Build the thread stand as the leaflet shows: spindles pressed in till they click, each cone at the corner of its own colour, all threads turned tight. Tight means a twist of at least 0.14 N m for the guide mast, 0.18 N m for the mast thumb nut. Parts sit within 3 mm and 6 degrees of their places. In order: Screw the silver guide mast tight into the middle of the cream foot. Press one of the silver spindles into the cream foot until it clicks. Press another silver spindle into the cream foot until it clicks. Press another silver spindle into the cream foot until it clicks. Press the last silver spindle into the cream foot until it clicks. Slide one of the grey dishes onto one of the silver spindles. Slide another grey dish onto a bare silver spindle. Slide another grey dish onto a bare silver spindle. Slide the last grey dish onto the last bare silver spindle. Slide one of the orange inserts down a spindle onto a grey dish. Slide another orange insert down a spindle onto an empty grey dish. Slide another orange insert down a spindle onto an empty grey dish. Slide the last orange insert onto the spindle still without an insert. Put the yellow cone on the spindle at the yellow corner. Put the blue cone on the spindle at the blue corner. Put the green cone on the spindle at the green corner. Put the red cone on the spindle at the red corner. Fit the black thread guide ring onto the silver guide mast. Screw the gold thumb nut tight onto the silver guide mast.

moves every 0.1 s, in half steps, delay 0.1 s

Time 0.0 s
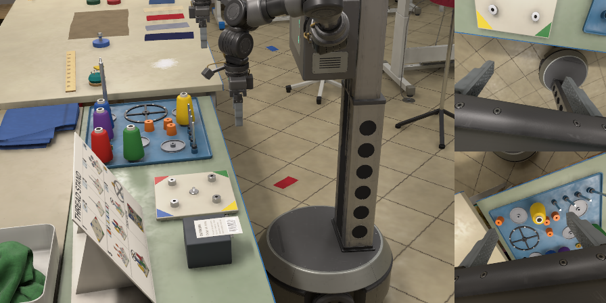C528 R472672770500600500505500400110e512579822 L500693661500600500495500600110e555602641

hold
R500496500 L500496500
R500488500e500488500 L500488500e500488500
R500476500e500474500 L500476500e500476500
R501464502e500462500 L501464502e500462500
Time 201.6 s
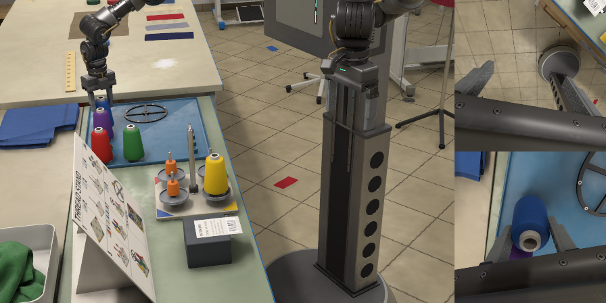C528 R381724755500600500578500563055e432622773 L560648556500600500446500584110e617557566

R585436495e523444588
R596446484
R598454470
R589458454
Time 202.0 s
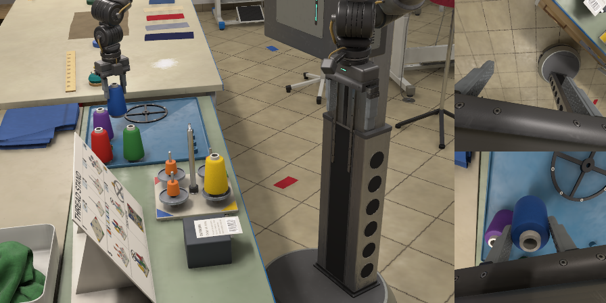C528 R396712754499600500578501563055e436611789 L560648557500600500446500584110e618557567

R579466441
R569468428
R562470414
R558472403e474482437
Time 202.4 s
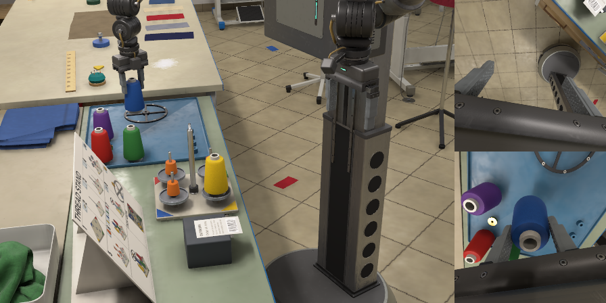C528 R411705745499600500578501563055e437608792 L560648556500600500446500584110e618557567

R550474395
R544476391
R541478390
R538480392
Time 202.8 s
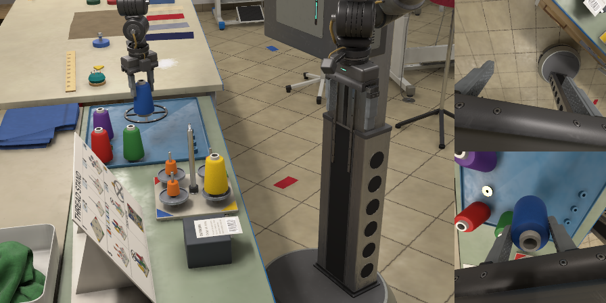C528 R423699722500600500578500563055e432605777 L560648556500600500446500584110e618557566

R534482389e485484395
R533484387e492468383
R533484387e499468384
R532486388
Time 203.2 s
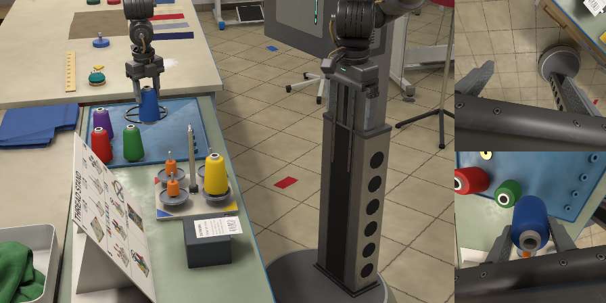C528 R431695700500600500578500563055e429602755 L560648557500600500446500584110e618557566

R532488388
R532490390
R533492387
R534496389
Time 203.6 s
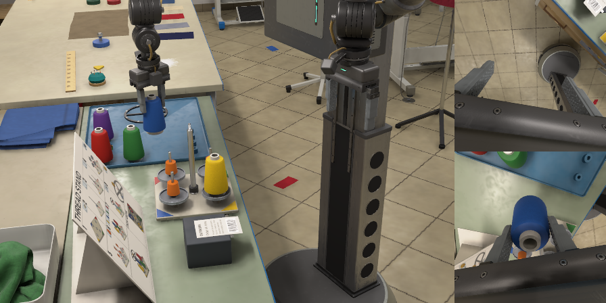C528 R437693676500600500578500563055e431600732 L560648556500600500446500584110e618557567

R535496386e541490390
R536498388498498501500e553480387
R534498389e559490391
R535502391e562506398
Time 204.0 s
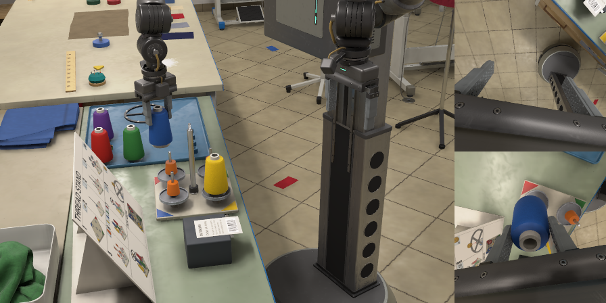C528 R444693653500600500578500563055e439599709 L560648556500600500446500584110e618557566

R532504399
R530510408
R525512428
R516512452
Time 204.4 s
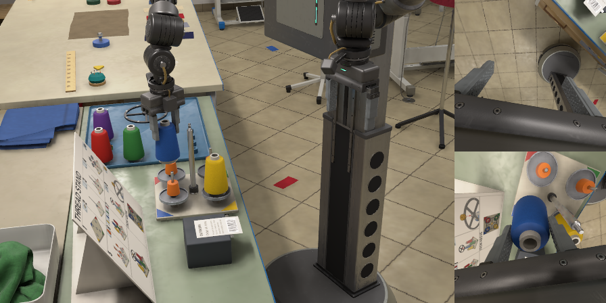C528 R451694632500600500577500564055e453601689 L560648556500600500446500584110e618557567

R507508477
hold
R499498503
hold
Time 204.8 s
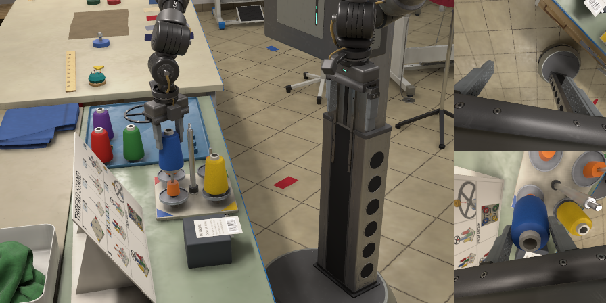C528 R454696625500600500577500564055e459604683 L560648556500600500446500584110e618557567

hold
hold
R502502499
R500510500
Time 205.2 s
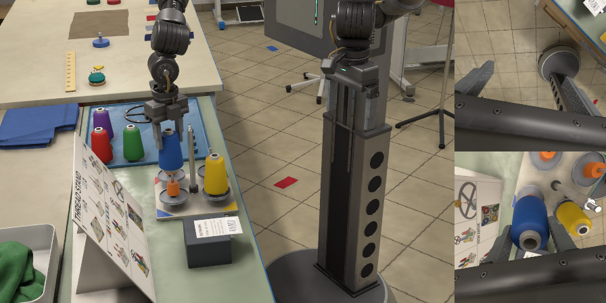C528 R453696625500600500577500564055e459604683 L560648556500600500446500584110e618557567

R500526500
R500542500
R501554502
R500556500
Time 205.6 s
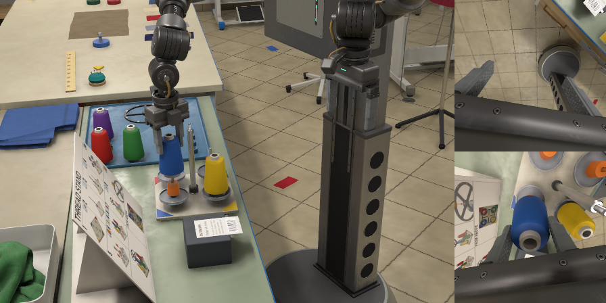C528 R454701625500600500577500564055e460608682 L560648556500600500446500584110e618557567

R500556500
R501554502
R501546502
R500534500
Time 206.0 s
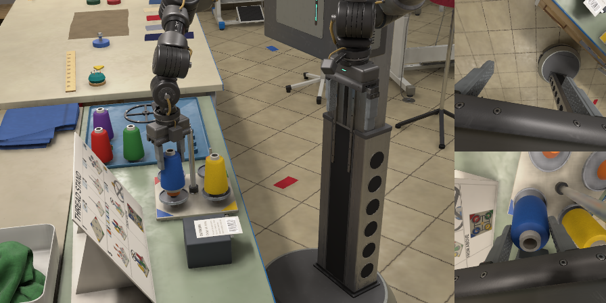C528 R454713625500600500577500564055e462617680 L560648556500600500446500584110e618557567

R498520501
R500512500500500500517
hold
hold
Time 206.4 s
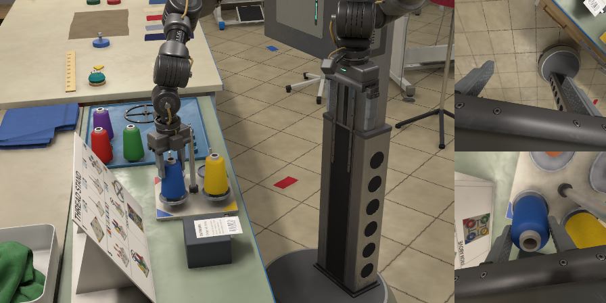C528 R453718625500600500577500564055e463621680 L560648556500600500446500584110e618557567

hold
hold
hold
R498474501
R498450501
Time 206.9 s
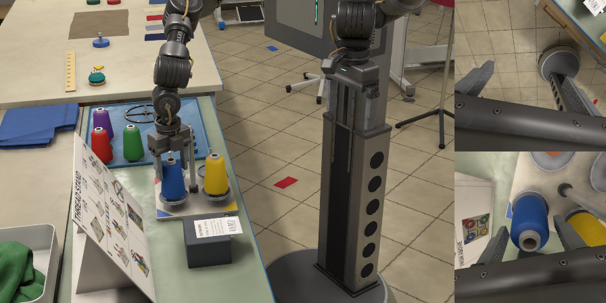C528 R454718625500600500577500563072e463621679 L560648556500600500446500584110e618557566

R498436501
R499438507e482448510
R488444523
R475458542
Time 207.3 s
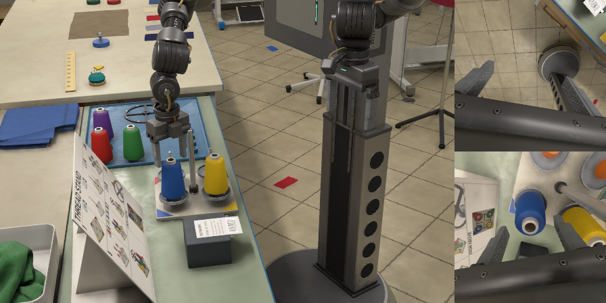C528 R453707625500600500577500564072e460612681 L560648556500600500446500584110e618557566

R463478564
R452492580502498499500
R451508592
R454520594
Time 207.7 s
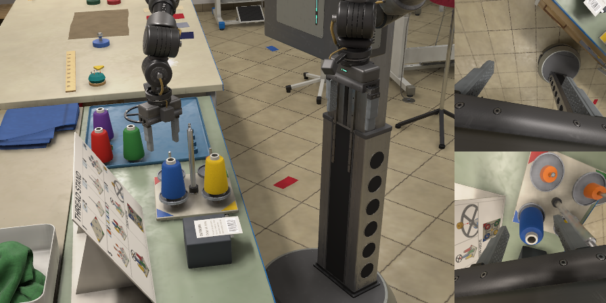C528 R446701637500600500577500564072e449606693 L560648556500600500446500584110e618557566

R455526596e447506584
R453526597e452504584
R452524595500498500500e458502584
R451522598e463498584
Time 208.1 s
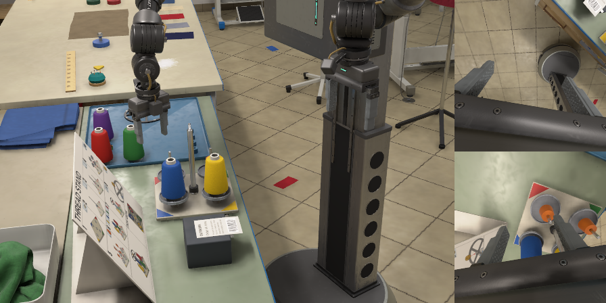C528 R437706656500600500577500564072e438607710 L560648556500600500446500584110e618557567

R451518598
R450512596
R452512600
R453510597500498500500
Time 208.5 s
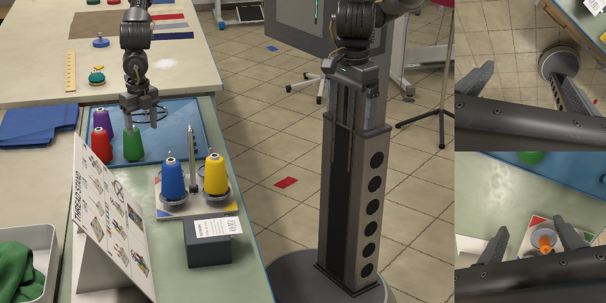C528 R427710676500600500576500565072e432607728 L560648556500600500446500584110e618557566

R456508589
R458508579
R468506562
R479502542e498494531
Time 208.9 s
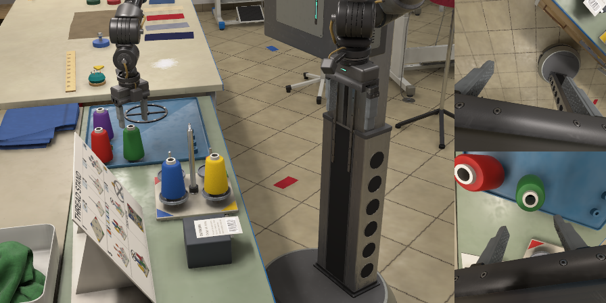C528 R417712695500600500575500566072e429607745 L560648557500600500446500584110e618557566

R490500522e498492516
hold
hold
hold
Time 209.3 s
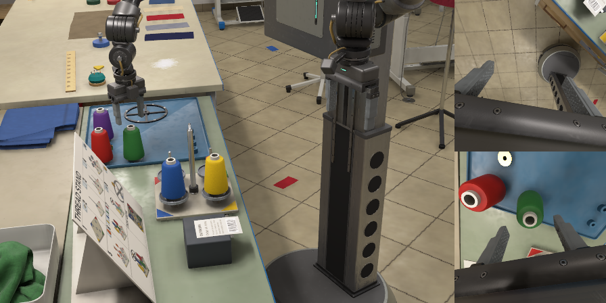C528 R414712701500600500575500566072e429607749 L560648556500600500446500584110e618557566

R499524498
R499548498
R500562500
R500558500
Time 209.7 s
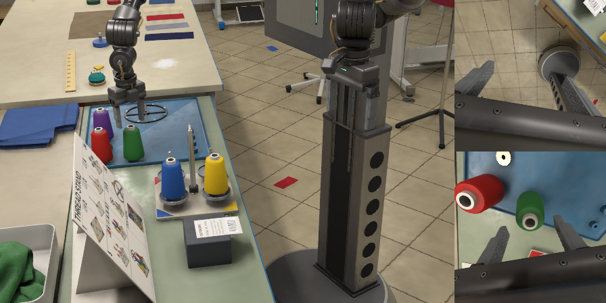C528 R414717701500600500576500566072e429610747 L560648556500600500446500584110e618557566

R501548502
R500534500
R500520500
R500512500
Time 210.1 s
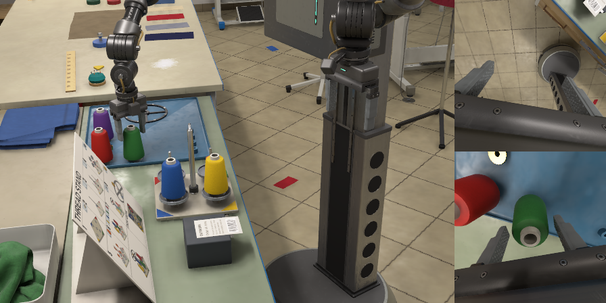C528 R414727701500600500576500566072e429617745 L560648556500600500446500584110e618557566

hold
hold
R500500500500500500460
R500500500500500500460
R500500500500500500460
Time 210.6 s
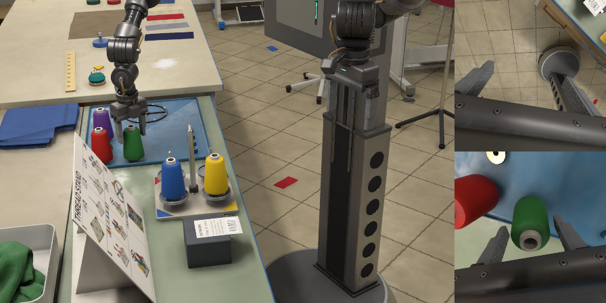C528 R414728701500600500575500566072e429618745 L560648556500600500446500584110e618557566

hold
hold
hold
R500498500500500500460
R500498500500500500490
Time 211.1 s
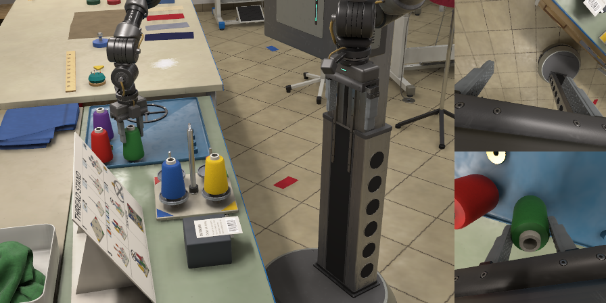C528 R414728701500600500576500566055e429619745 L560648556500600500446500584110e618557566

R500496500500500500490
R502480499500500500490
R505460498
R516448491
R526444484
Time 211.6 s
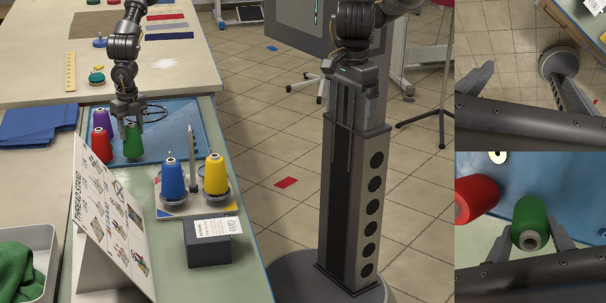C528 R415725700500600500576500565055e429616746 L560648556500600500446500584110e618557566

R539446474
R550448465
R566450456
R578452448500502500500
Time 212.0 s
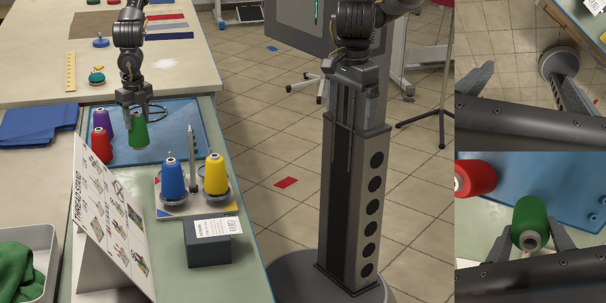C528 R422714696500600500576500565055e429609745 L560648556500600500446500584110e618557566

R582454444
R585456441e508474444
R585458441e514476433
R585460441e517476429
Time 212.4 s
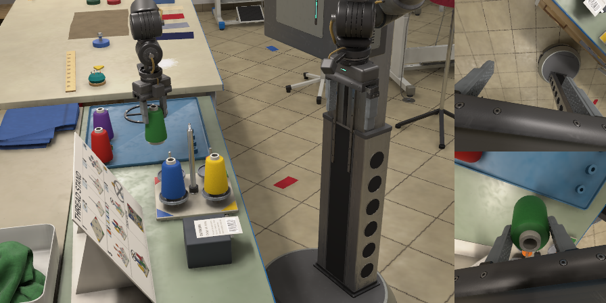C528 R436705686499600500576501565055e430605737 L560648556500600500446500584110e618557566

R587464440501502497500e519480428
R587466440e526480421
R591472443
R591476445500500500500
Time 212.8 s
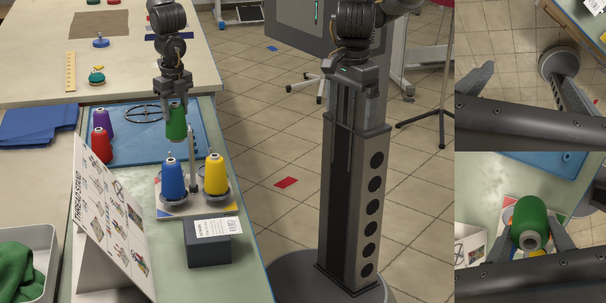C528 R456697672500600500577500564055e434600721 L560648556500600500446500584110e618557566

R589486450
R580496458
R559506470
R536512482
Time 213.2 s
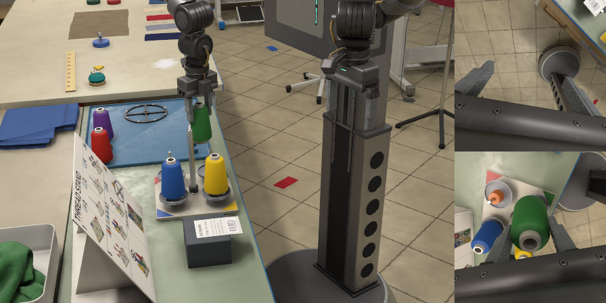C528 R474694662500600500577500564055e441600706 L560648556500600500446500584110e618557566

R516510491
R505504498
hold
hold
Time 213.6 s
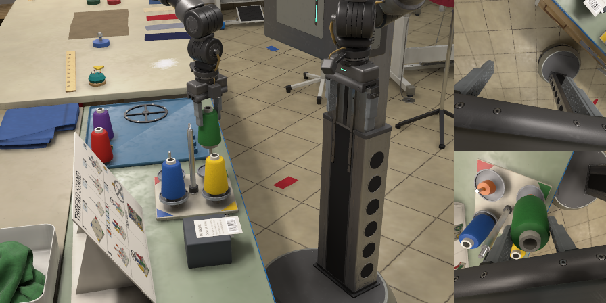C528 R479696659500600500577500564055e444602701 L560648556500600500446500584110e618557566

R501502502
R501510502
R501526502
R500542500e503526492
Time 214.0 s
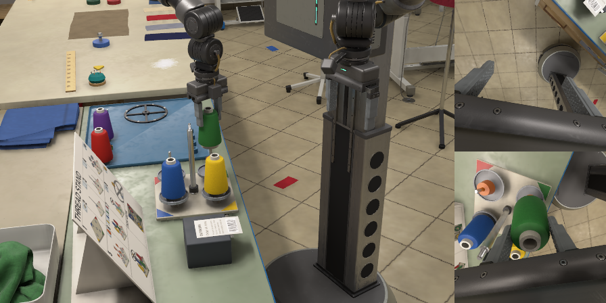C528 R479697659500600500577500564055e444602701 L560648556500600500446500584110e618557566

R498552501
R498556501
R501558502
R500552500
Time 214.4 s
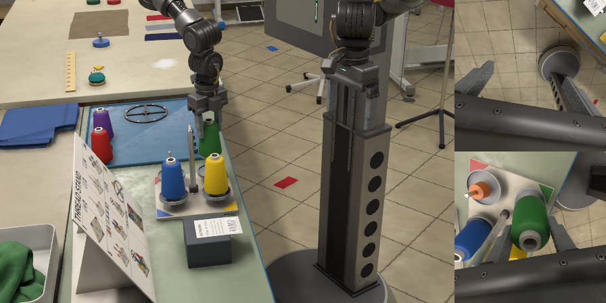C528 R479707659500600500577500564055e444610700 L560648556500600500446500584110e617556566

R500544500
R503534501
R501522502
R500512500500502500517
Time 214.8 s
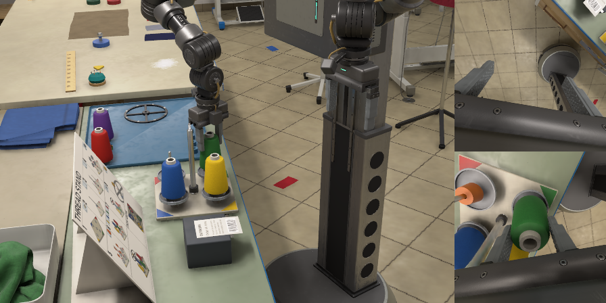C528 R479717659500600500577500564055e445617699 L560648556500600500446500584110e617556566

R500504500
hold
hold
hold
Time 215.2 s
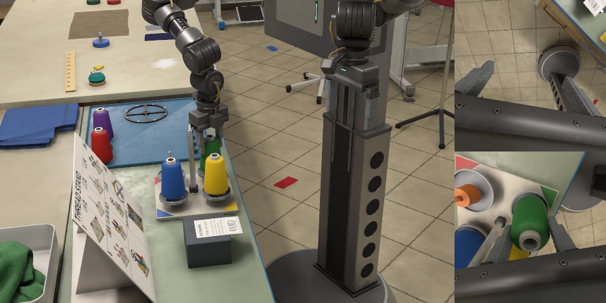C528 R479718659500600500577500563055e445619699 L560648556500600500446500584110e617556566

hold
hold
hold
R498474501
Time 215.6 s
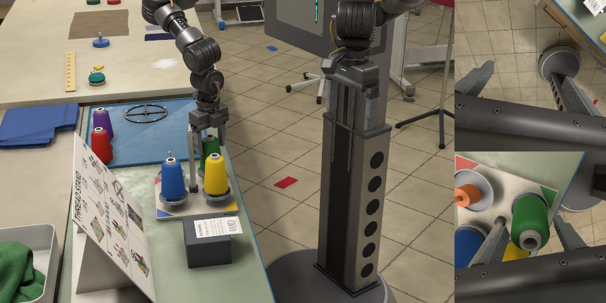C528 R479718659500600500577500563072e445619699 L560648556500600500446500584110e617556566

R498446501
R498432501
R497436503
R484448509
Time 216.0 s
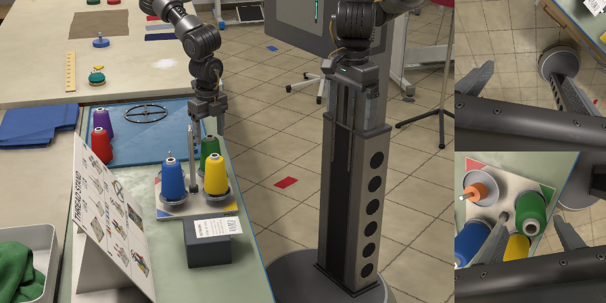C528 R479708659500600500577500563072e444612700 L560648556500600500446500584110e617556566

R469462514
R449478523
R430488531500498500500e470476555
R413498540
